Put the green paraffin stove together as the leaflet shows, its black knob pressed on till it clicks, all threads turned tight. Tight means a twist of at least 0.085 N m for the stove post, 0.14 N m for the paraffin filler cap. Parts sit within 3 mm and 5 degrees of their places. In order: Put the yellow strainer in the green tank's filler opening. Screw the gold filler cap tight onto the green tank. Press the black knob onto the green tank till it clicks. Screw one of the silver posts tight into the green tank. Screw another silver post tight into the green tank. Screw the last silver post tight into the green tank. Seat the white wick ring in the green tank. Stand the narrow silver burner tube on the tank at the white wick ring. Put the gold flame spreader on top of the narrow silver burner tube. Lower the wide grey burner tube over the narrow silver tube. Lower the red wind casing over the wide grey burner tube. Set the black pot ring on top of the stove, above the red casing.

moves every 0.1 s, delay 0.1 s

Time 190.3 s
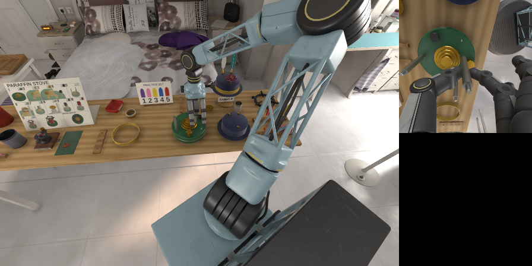C552 R495659418501600492526492404009t500483675i530594676m500516677r470594676e573532361

R516531503501487499500
R509526501501491499500
R504516500
R502509500500498500500
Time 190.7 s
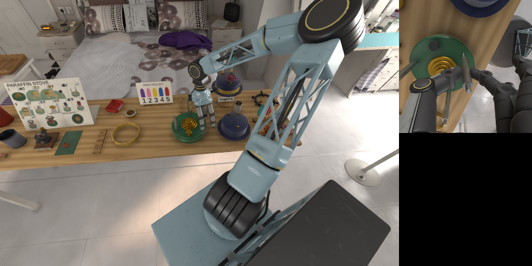C552 R500670419503600492540492409009t500483675i530594676m500516677r470594676e577538366

hold
hold
hold
hold
R500502499
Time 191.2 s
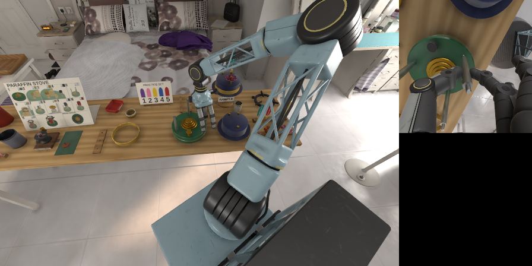C552 R500671419503600492541492409009t500483675i530594676m500516677r470594676e577539367

R500505499501501500500
R501507499
R501507500
R500507500500500499500
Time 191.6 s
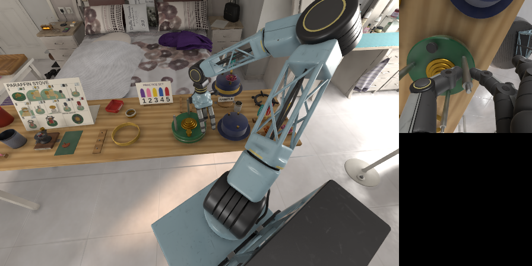C552 R501673419503600493540492409009t500483675i530594676m500516677r470594676e577539367

R500507500
R500505500
R500503499
hold
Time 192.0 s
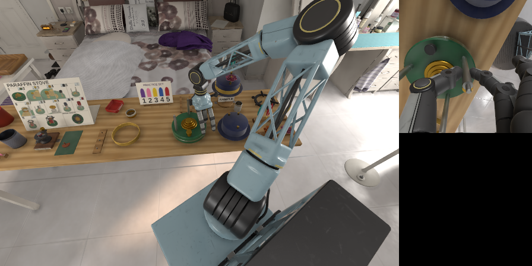C552 R501676419504600493540492409009t500483675i530594676m500516677r470594676e576540369

hold
R501501500500521500500e497495497
R501501500500542500500
R501501500500552500500
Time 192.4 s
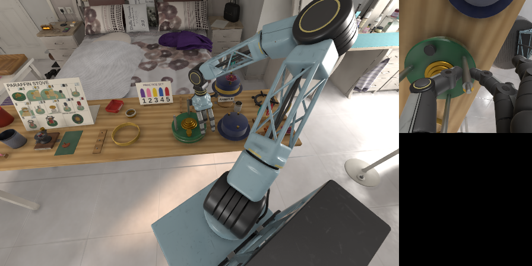C552 R500676419502600493522492403009t500483675i530594676m500516677r470594676e573537367

R501501499500552500500
R501501499500553500500
R501501499500554500500e481482489
R501501499500554500500
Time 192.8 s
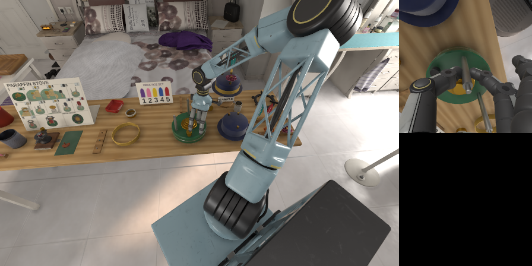C552 R501676419497600493449493414009t500483675i530594676m500516677r470594676e565529363

R501501499500553501500
R501501498500552500500
R501501498500552500500
R500501498500552500500
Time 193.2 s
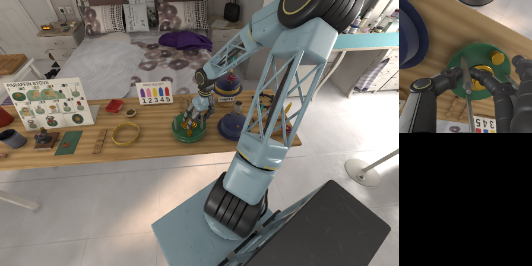C552 R501676419493600498404493474009t500483675i530594676m500516677r470594676e554521358

R500501498500552500500
R500501498500551500500
R500501498500550500500
R500501498500549500500e473491494
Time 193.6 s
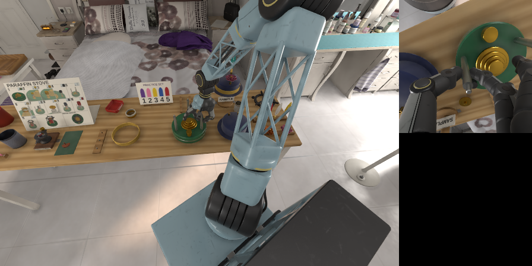C552 R501676419493600503412492546009t500483675i530594676m500516677r470594676e541515353

R499501499500548500500
R500501499500548500500
R499501499500548500500
R499501499500547500500
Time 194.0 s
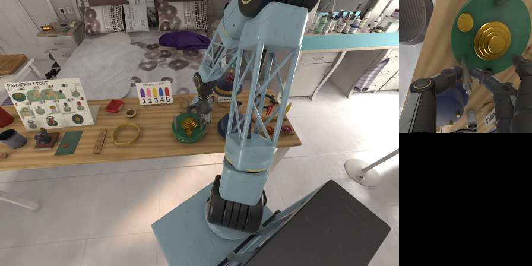C552 R501676418497600507462492592009t500484675i530594676m500516677r470594676e529513351

R499501499500547500500
R499501499500548500500
R499501500499548500500
R499501500499548500500
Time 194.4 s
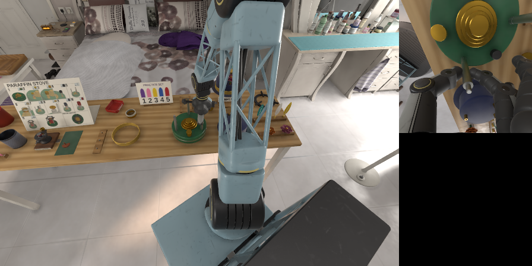C552 R501676418501600508530492595009t500484675i530594676m500516677r470594676e517512349

R499501500500548499500
R499501500500548499500e476503500
R500501500500549500500
R500501501500550500500
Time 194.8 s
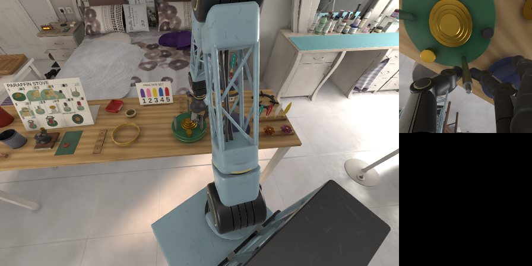C552 R501676418506600505584493553009t500483675i530594676m500516677r470594676e508513349

R500501501500551500500
R500501501500552500500
R500501501500553500500
R501501501499555500500e481507504
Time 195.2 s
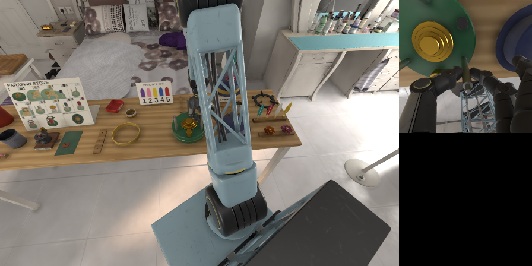C552 R500676419507600500598493482009t500483675i530594676m500516677r470594676e498515349

R501501501499556500500
R501501501500556500500
R501501500500556499500
R502501500500552500500e486506503
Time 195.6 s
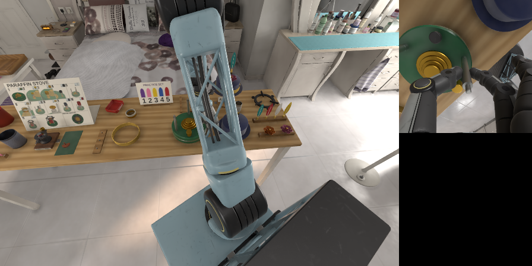C552 R500676419504600494555493417009t500483675i530594676m500516677r470594676e490518350

R501501500500532500500
hold
hold
R501501500t500518492m500472487
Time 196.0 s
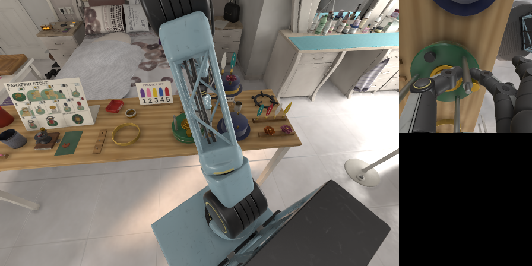C552 R500676419502600493519493402009t500483675i530594676m500516677r470594676e488519350

Rt500509497m500486495
R501500500500500500500t500499500m500499500
Rm500501500
hold
R501500500t500500499m500500499
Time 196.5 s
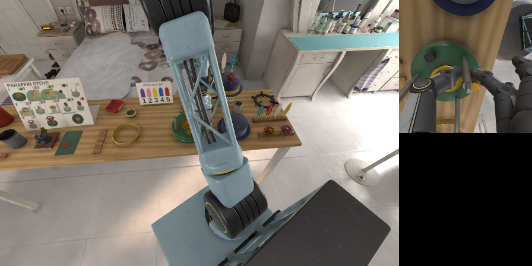C552 R500676419502600493518493402013t500481676i530594676m500518678r470594676e488519350

R500499499500496500500t500498500i500502499m500501500r500502499
R499499499500477500500t500494500i500506498m500505500r500506498
R499500499500455500500t500490500i500515492m500508500r500517491
R499500500500444500500i500517491m500506500r500520489
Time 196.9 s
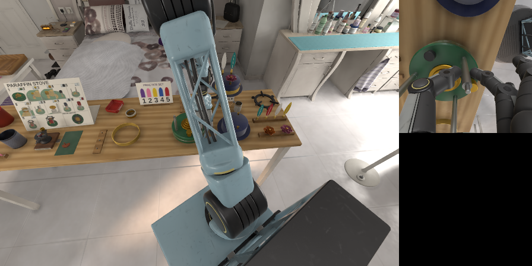C552 R500676419503600494539493408019t500478676i530598674m500520678r470598674e490518350

R499500499500443500500t500495500i500516490r500519488e520494498
R499499499500444500500i500514490r500514490
R500499499500445500500i500512491r500509493
R500500500500447500500i500509493r500505495
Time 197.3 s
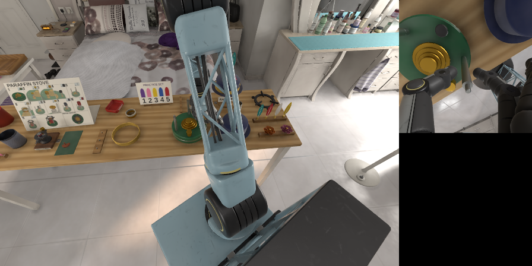C552 R500676418507600497590492457030t500472675i530615664m500525678r470619662e496516349

R500500499500448500500r500503497
R501500498500449500500r500503497
R501499499500450500500r500503497e525495499
R500500499500450500500
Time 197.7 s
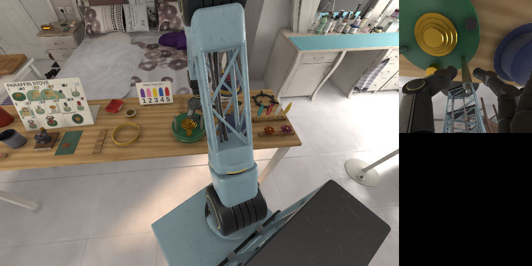C552 R500676418507600503591492540030t500472676i530625657m500525678r470621660e507513348

R501500500500451501500r500503497
R501500499500452501500r500503497
R501500499500453500500r500503497
R501500499500453500500
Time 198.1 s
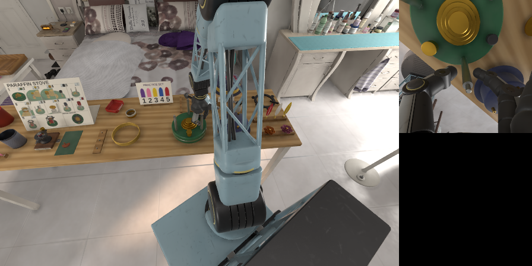C552 R501676418503600507543492590030t500472676i530624657m500525678r470619662e517512349

R501500500500453500500r500503497
R502500501500453501500r500503497
R501500500500452501500r500503497e534504505
R501500501500452500500r500503497
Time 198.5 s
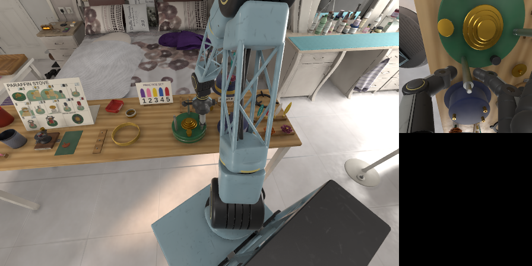C552 R501676418498600507476492597030t500472676i530624657m500525678r470617664e529513350

R501500501500453500500r500504496
R500500501500453500500
R501500500499452501500r500506495
R501500500499451501500e536512510
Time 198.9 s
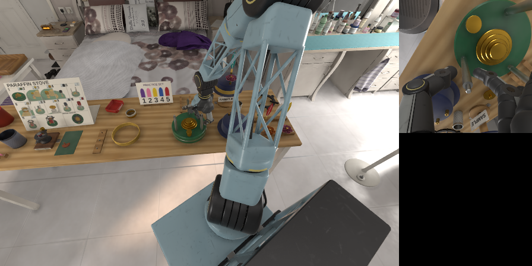C552 R501676418494600504419493559030t500472676i530624657m500525678r470615665e541516353

R501500501500450500500
R500500502500449500500r500505496
R499500501500449500500r500505496
R500501501500449500500r500505496e532518512
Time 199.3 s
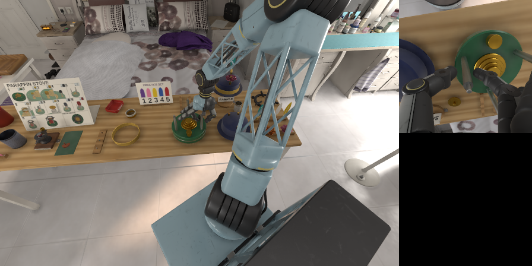C552 R501675419493600498401493489030t500472676i530624657m500525678r470619662e554521358

R500500501500448500500r500504496
R499500501500447500500r500503497
R498500501500447500500
R499501500500446500500
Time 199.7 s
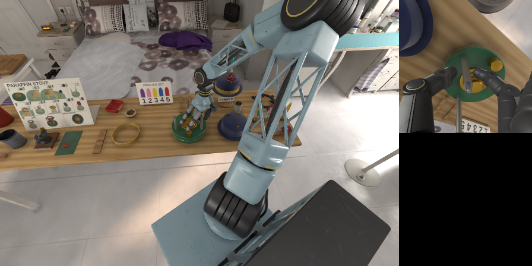C552 R501676419496600494436493424030t500472676i530624657m500525678r470624658e565529363

R499501500500446500500
R499500500500447500500e522522512
R498500500500448500500
R499500500500454500500
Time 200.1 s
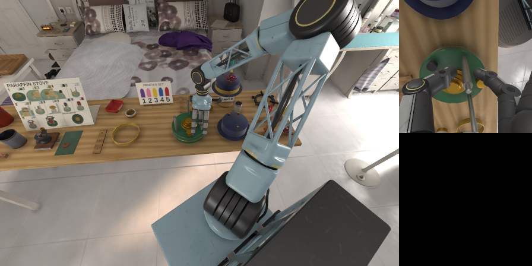C552 R501676419501600493508493401030t500472676i530624657m500525678r470624657e574538368

R499500499500473500500
R499500499
hold
hold
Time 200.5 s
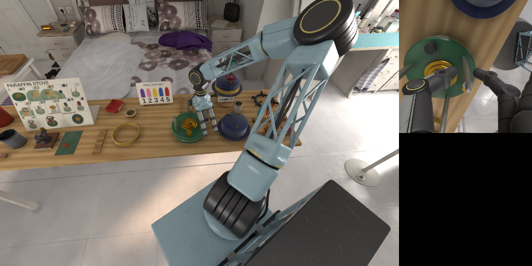C552 R501676419503600493540493409030t500472676i530624657m500525678r470624657e576540369

Rt500502500m500499500
R500499499500500500500t500504500m500496500
hold
Rt500504500m500496500
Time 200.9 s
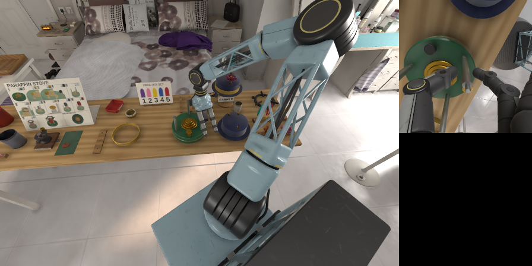C552 R501676419503600493540493409025t500474675i530624657m500522678r470624657e576540368

R500500499t500504500m500496500
Rt500504500m500496500
Rt500504500m500496500
Rt500504500m500496500
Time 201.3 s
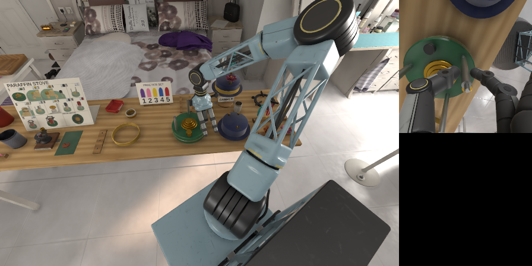C552 R501676419503600493540492409016t500479675i530624657m500518678r470624657e576540368

Rt500504500m500496500
R500500500500502500500t500499500m500496500
R501500500500510500500t500503499m500495498r500499501
R501500500500520500500t500511496i500497503m500483493r500494505
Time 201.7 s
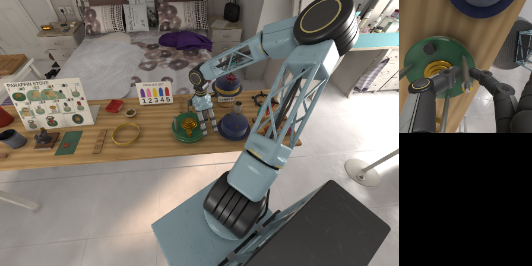C552 R501676419503600493535492407013t500479676i530624657m500516678r470624657e576539368

R500500500500535500500t500519492i500493506m500474487r500493506
R500500500500546500500t500520491i500491508m500472485r500492506e485485492
R500500500500552500500t500521491i500492507m500471485r500492506
R500500500500553500500t500520491i500492506r500492506
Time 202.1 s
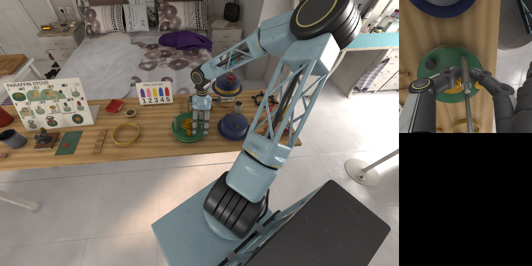C552 R501676419499600493475493403009t500482675i530617664m500514677r470616664e570533365

R500500500500553500500i500492505r500492505
R500499500500552500500i500494504r500492505
R500499499500552500500i500494504r500492505e478483489
R500500499500553500500i500492505r500492505
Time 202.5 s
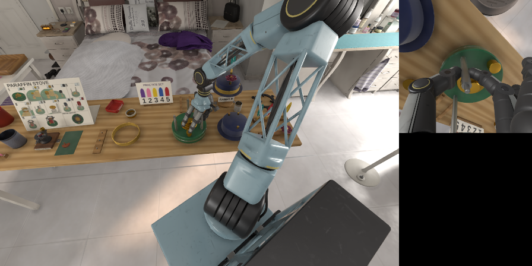C552 R501676419494600496415493447009t500482675i530608670m500514677r470606670e560525360

R501500499500553501500i500494503r500492505
R500500500500551500500i500497502r500492504
R500500499500550500500i500498501
R500500499500550500500i500497501
